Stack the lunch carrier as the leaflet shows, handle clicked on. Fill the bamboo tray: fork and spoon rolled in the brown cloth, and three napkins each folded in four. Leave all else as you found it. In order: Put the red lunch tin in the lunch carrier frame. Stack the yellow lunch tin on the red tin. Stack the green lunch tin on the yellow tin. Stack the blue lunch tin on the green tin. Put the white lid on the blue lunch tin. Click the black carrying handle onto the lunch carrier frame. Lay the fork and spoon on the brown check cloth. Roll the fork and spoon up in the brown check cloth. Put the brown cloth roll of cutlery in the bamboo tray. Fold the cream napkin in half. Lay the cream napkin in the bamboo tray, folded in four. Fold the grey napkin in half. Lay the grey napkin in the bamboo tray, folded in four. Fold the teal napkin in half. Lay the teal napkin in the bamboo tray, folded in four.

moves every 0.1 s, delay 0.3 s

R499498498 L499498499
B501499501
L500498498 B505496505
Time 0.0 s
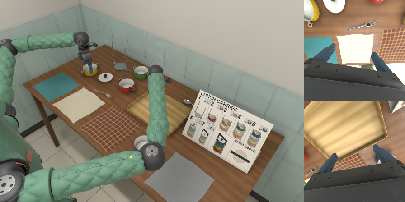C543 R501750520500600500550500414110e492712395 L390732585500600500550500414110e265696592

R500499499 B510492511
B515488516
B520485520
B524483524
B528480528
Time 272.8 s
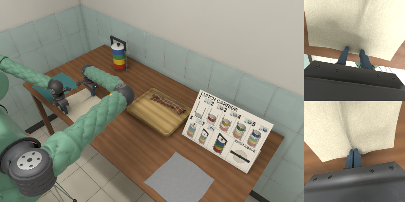C543 R389789582499600500429499570002e458702480 L348789540500600500572500430034e233688561

L500501499500500500496
hold
hold
L500502499501500500496
hold
L500501498500500500497
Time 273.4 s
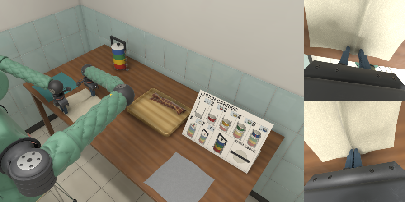C543 R389789582499600500429499570002e458702480 L348789540500600500572500430027e233688561

hold
hold
hold
L500501499500500501496
hold
L500502499500500500497
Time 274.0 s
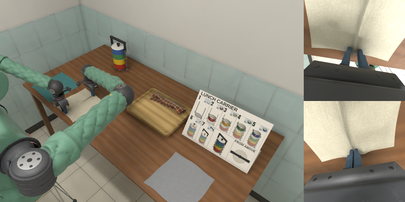C543 R389789582499600500429499570002e458702480 L348789540500600500572500430021e233688561

hold
L499501499
hold
L500501499500500500496
hold
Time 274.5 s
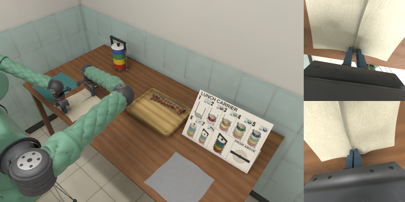C543 R389789582499600500429499570002e458702480 L348789540500600500571500430014e233688561

L499502499
hold
L500501498501500500497
hold
L499502499500500501497
hold
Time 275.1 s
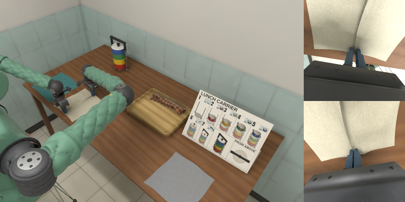C543 R389789582499600500429499570002e458702480 L348789540500600500571500430010e233688561

L500501499500500500500
hold
hold
L499502498500500500506
hold
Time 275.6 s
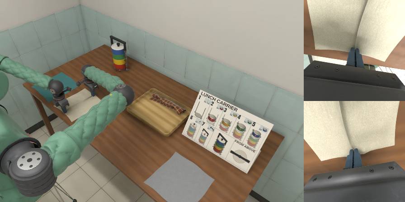C543 R389789582499600500429499570002e458702480 L348789540500600500571500430002e233688562

hold
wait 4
R500498498 L500498498
R500494498500499500500 L500494498
R500489499 L500489498500499500500
R500483499 L501484497
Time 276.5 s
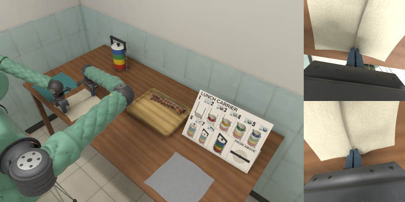C543 R389789582499600500429499570002e458702480 L348789540500600500571500430002e233688561

R499479498500499499500 L502480497500499500500
R499477498500498499500e494490504 L502477497500499500500
R500477499 L502477497500498501500
R500476499500499500500 L502477497
R501476498500499500500 L503477497500499500500
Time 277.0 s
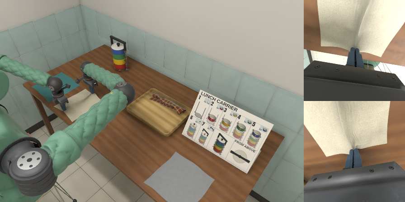C543 R389781582500600500427500568002e459696480 L349781540500600500573500431002e231686560

R501476497500499500500 L503477496500499500500
R502478496500499500500 L504477495e504492502
R504478495 L505477495
R505477494 L506478494
R506478493e501491499 L506479493e504498503
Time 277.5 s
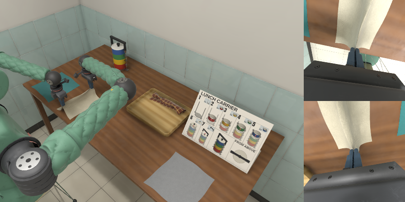C543 R389769582500600500426500567002e461690479 L350769538500600500574500433002e231683560

R507479493 L507479493e507493504
R507480493 L507481492
R509483490 L509483490
R511488489 L511488489500499500500
R513492487 L514492487
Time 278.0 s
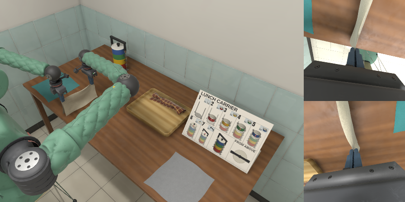C543 R393757579500600500425500567002e466683476 L354758535500600500574500433002e234679561

R514495486 L515495486
R514497487 L514497486
R512498488 L512498488e518495508
R509498490e503501498 L508499491
R506498492 L506499493
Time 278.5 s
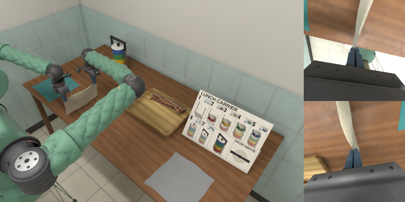C543 R400754573500600500426500567002e473681470 L361754529499600500575501433002e244676566

R503497496 L503498495
hold
hold
hold
hold
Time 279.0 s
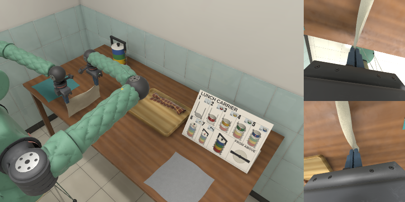C543 R403754570500600500426500567002e476680468 L364754526500600500575500434002e248675568

hold
hold
hold
R501500497 L502501498
R503503496501500501500 L503503496501500501500
R505505495 L505505494
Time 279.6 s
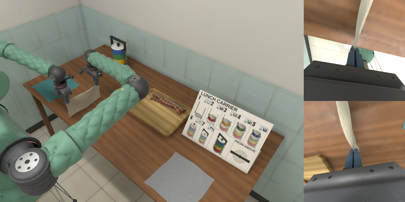C543 R403754570500600500426500567002e476680468 L364754526500600500575500433002e248675568

R506506493502500502500 L506507493501500502500
R507508492502500502500 L507509492502500502500
R509510491502500502500 L509510491503500502500
R508511491502500502500 L509510491503500502500
R509511490502500503500 L509510490502500502500
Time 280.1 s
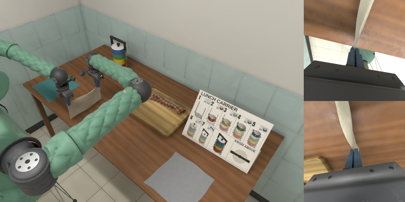C543 R405757568498600502426497567002e479682466 L366758524497600502575503433002e254675570

R509510490503500503500 L509511490502500503500e530500508
R510509490503500503500 L510510490502500503500
R511509490503500503500e509511491 L510509490503500503500
R510510489502500503500 L510509490503500503500
R509508490503500503500 L510509489503500502500
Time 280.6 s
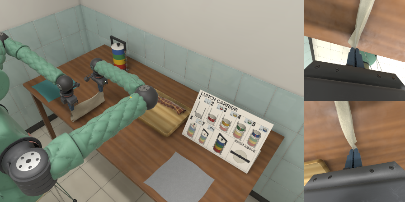C543 R411764563493599507426490566002e488688458 L372765519492599506574510434002e272675576

R510510489503500503500 L510510489503500502500
R511509490503500503500 L510509490503500503500
R510509490502500503500 L509509490502500503500
R509508490502500503500 L510509489502500503500
R510508490503500503500 L510509490503500503500
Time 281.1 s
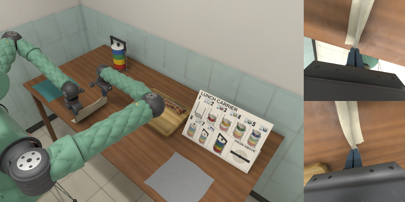C543 R416771558487598512427483566002e495693449 L377771514487598512574518435002e289676578

R510509489503500503500 L510509489503500503500e534503500
R510509489503500503500e509512487 L510509489503500503500e532505500
R510508490503500503500 L510508490503500503500e530506499
R510508490503500503500 L510508490503500503500
R510509490503500504500 L510508490503500503500
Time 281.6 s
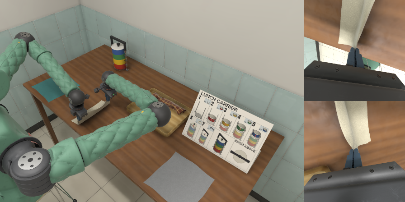C543 R422776553482597516428475565002e501699441 L383776509481597517572525436002e307678579

R510509489503500504500 L510509489503501504500
R511508489504500504500 L510509489503500504500
R511508490504500503500 L510508489504500503500
R510508490503500503500 L510508490504500503500
R509508490503500504500 L510508490503500504500
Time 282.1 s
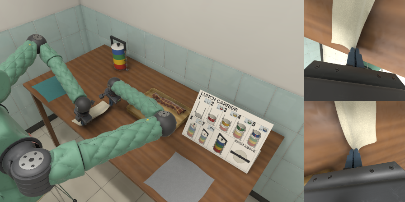C543 R428782548475594522430467563002e507704430 L388782504475594522570533437002e324682577

R508507491503500503500 L509507491502500503500
R507506492503500503500 L507506492502500502500
R505503494 L505504494502500502500e517504495
R504502496501500501500e501503497 L504503496e513501496
Re500502500 Le507501498
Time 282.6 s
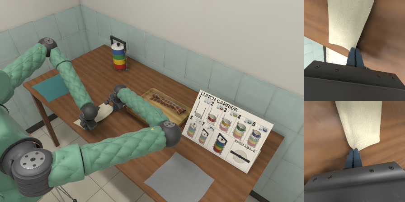C543 R432786544470592527432460561002e511709423 L393786500470592527568540439002e336685575

R500499499
hold
hold
L500499499501500500500
hold
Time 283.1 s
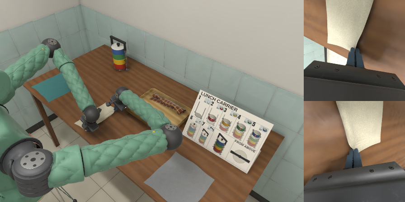C543 R434787542469591528432458560002e512710420 L394788499469591528568542439002e341685573

R499498499
R498499500
R498499500
L499498499
hold
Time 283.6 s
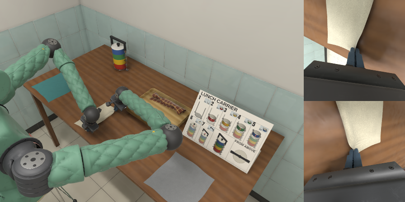C543 R433787542469591528432458560002e512710420 L395788499468591528568542440002e342685573

hold
R500498499500500500516 L500499499500500500516
hold
hold
R499499499
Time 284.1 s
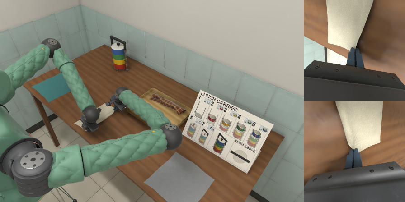C543 R433787542469591528432458560010e512711420 L394787499469591528568542440002e342685573

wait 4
L499499499
hold
hold
R501498498 L501498498
R502497496 L502497497
R504495495 L504496495
R505494494 L505495494
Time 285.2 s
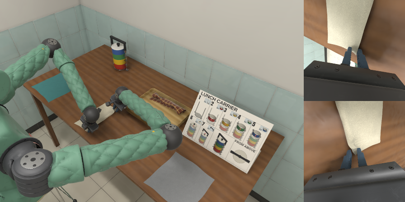C543 R433787542469591528432458560018e512711420 L394787499468591528568542440018e342685573

R506493494 L505494494499500500500
R505492494499500499500 L505493494499500499500
R504491495498500497500 L504491495498500498500
R502490497497500496500 L503490496497500497500
R501490497497500496500 L502490498497500496500
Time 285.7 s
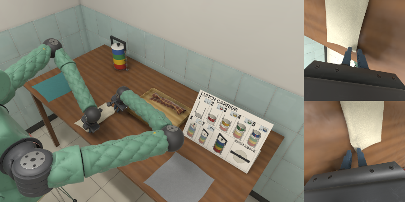C543 R436786540469591528432458560018e513710417 L397786497468591528568542439018e344685572

R501490497497500497500 L501491498497500496500
R502490498497500497500 L502491497497500497500
R502490498497500497500 L502490497497500497500
R502491497497500496500 L501490497497500496500
R502490497497500496500 L501490497497500496500
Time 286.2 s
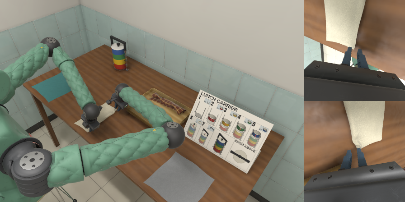C543 R438781538474594523430465562018e514704418 L399781495474594523570535437018e341683573

R502489497497500496500e497489509 L502490497497500497500
R501490497497500497500 L502491497497500497500
R501491497497500497500 L502492497498500497500
R501492498497500498500 L502492497498500497500
R501494498498500498500 L501494497498500498500
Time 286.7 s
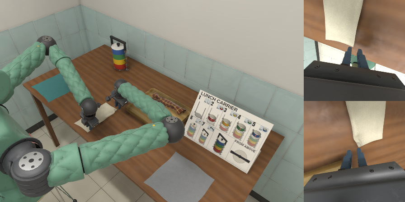C543 R439776537481597518428474564018e513697422 L400776494480597517572526435018e334682575

R501495498 L500496498
R501496498500500499500 L500497499
hold
hold
hold
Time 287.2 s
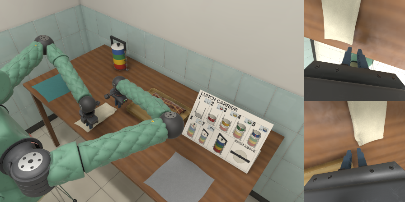C543 R440773537484598514427479565018e512694423 L401773493484598514573521435018e332681575

R499499498499502500500 L498498501499502499500
R499498497499505500500 L497498504499504499500
R499497497499507499500 L495498506499506499500e487498503
R500497495498508499500 L494497508498509499500e485496502
R499497494497510499500 L493497510497511499500
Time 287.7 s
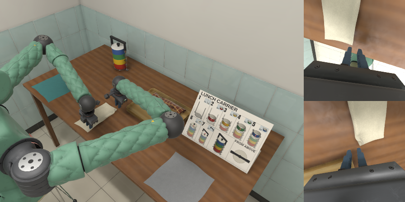C543 R440773536485598514429480568018e512694423 L400773494485598514571520432018e330681576

R499496493497513499500 L492497512497512499500
R499497492497514499500 L491497513497513499500
R500496492497513498500 L491496513497513498500
R500497493497513498500 L492496513498513498500
R499496493497513499500 L492496513498513499500
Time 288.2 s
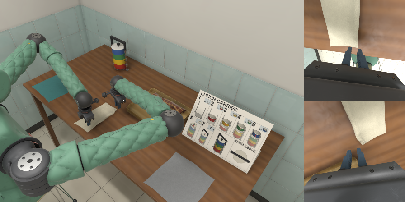C543 R440772534489599512443484581018e512692423 L397772500489599512557516420018e320679578

R499496492497513499500 L492496513497513499500
R500496492497513499500 L491496513497513499500
R500496492497513499500 L491496512497513499500
R499496492497513499500e497495506 L491497512497513498500e473498499
R499496492497514498500 L491497513497513498500
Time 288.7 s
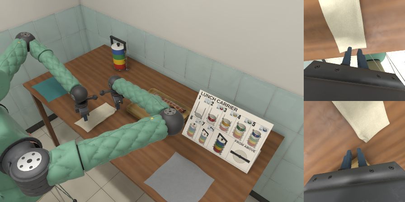C543 R439770530495600508467491594018e512690423 L392770509495600508533509406018e301678579

R499496492497514498500 L492496513497513499500
R499496492496513499500 L492496513498513499500
R499497493497513499500 L492496512498513499500
R496497493498513500500 L494497512498514499500
R492498493499513501505 L497498512498514499504
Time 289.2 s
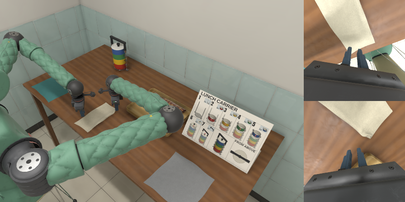C543 R439769526499600502492498600018e512687425 L387769516499600503509503400018e286677578

R489500493500514501500 L500500513499513499500
R486501494500514502507 L503501513500513499503e495499500
R485501495500513503500 L504501512500513499500e498499500
R485501495501513502503 L504501512500513499500e498501500
R485502494501513502500 L504501513500513499500e498502500
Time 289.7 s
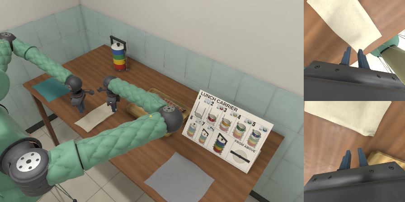C543 R435769523498600501516499599025e512687425 L385769523501600499486500401025e278677577

R485501494501513502500 L504501513500514499505e500501500
R485501495501514502500 L505501512500514499500
R485501495501514503505e497506505 L505501512500513499503
R485501494501514503500 L504501513500513499500
R486501494501513502503 L504501513500514499500
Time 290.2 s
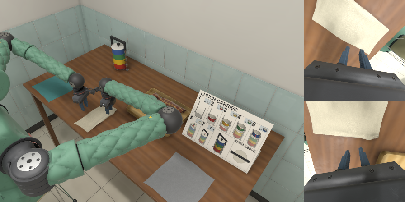C543 R427770521495600503540499592028e511690426 L388771531503600498461499408030e275676576

R485501495501513502500 L505500511500514499500e504500501
R485503497501513502500 L505502510500512499503e506501501
R487508501501508502500 L506507505500508499500e509504502
R487513504500504501500 L507513499500505499500e513507503
R490513505 L507513496
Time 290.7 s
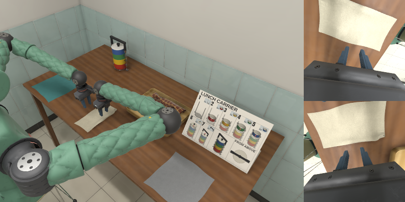C543 R418772519491599507564500577036e510693428 L390772539504600496437500423036e274677576

R493510505 L505511494
R496505502 L503505495
hold
hold
hold
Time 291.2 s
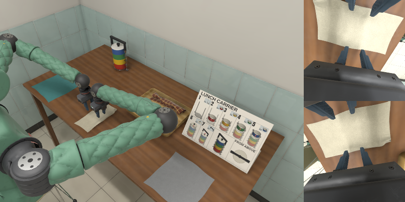C543 R413779522491599507567501574036e507698432 L394779538505600496433500425036e279679577

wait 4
R500498498
hold
hold
hold
R500501499 L500501499
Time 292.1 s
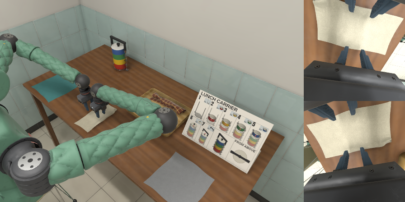C543 R413778522491599507567501574036e507697432 L394778538505600496433500425036e279679577

R500502498 L499503499
R500504498501500500500 L499504499500500501500
R500506499 L499505499
R500508499 L500508498
R500509498 L499509499
R500509498 L499509499
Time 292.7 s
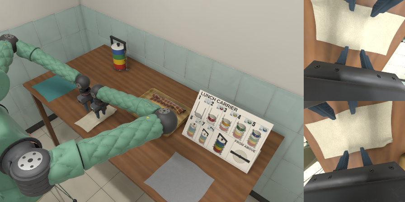C543 R413781522491599508567500574036e507699432 L393781538504600496433500425036e280680577

R500510498 L499509499501500500500
R500508498 L500508499
R501507499501499500500 L500506499
R501505499 L500504499
R500503499 L499503499
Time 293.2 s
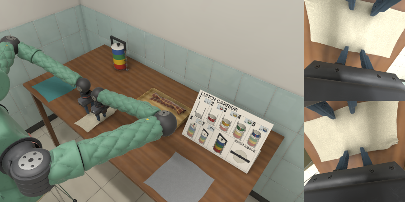C543 R413786521491599508567500574036e507703432 L393787538504600497433500425036e281683578

hold
hold
hold
hold
hold
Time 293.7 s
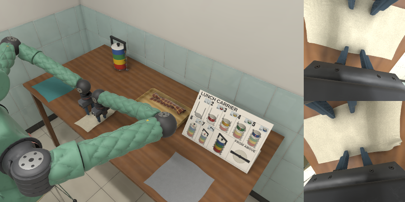C543 R413788521491599509566500575036e507704432 L393788538504600497433500425036e281684578

L501498498
Le506498501
hold
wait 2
R500499499 L500499499
R500500499 L500500499
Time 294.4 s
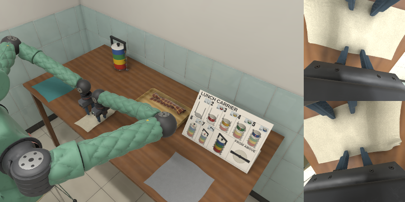C543 R413788521491599509566500575036e507704432 L393788538504600497433500425036e282683578

R500502499 L500501499
R499502499 L500502499
R499502499500500500496 L500502498500500501496
L500502498
L500502499500500500500
R500502499500500500497
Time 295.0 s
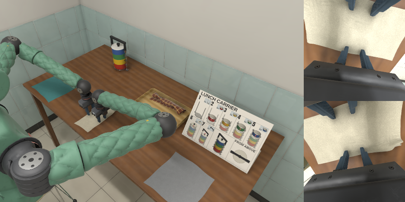C543 R413789522491599509566500575036e506704432 L393789538503600497433500425036e282684578

hold
hold
L500501499500500500496
hold
hold
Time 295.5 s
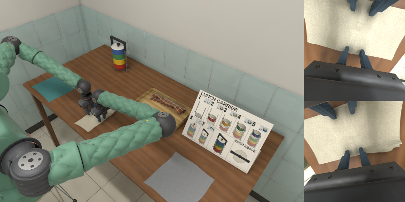C543 R413789522491599508566500575029e506704432 L393789538503600497433500425032e282684578

hold
R500501498501500500496 L500501498500500500496
hold
L500501498500500500497
R501502499500500500497
L499501499
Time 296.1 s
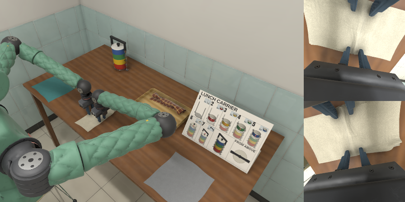C543 R413789521491599509566500575028e506704432 L393789538503600496433500425026e282684578

hold
R500502499500501500496 L500501499500500500496
L500502499
R500502498501500500497 L500502499500500500497
L500501499
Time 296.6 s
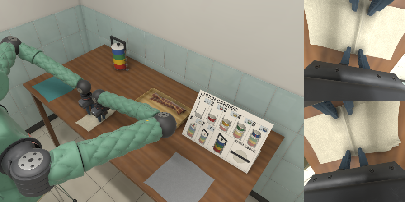C543 R413789522491599508567500575020e506705432 L393789538503600496433500425020e282684578

hold
hold
R500502498500500500496 L499501498500500500496
hold
R500502499500500500497 L500501499500500500497
hold
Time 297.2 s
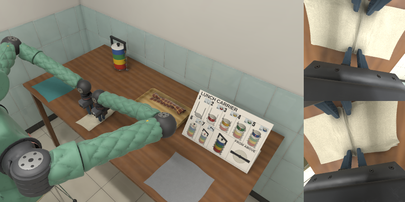C543 R413789522491599509567499575014e506705432 L393789538504600496433500425014e282684578

hold
hold
R500501498500500500497 L500502499501500500497
R500502498
R499502498500500500497 L499501498
hold
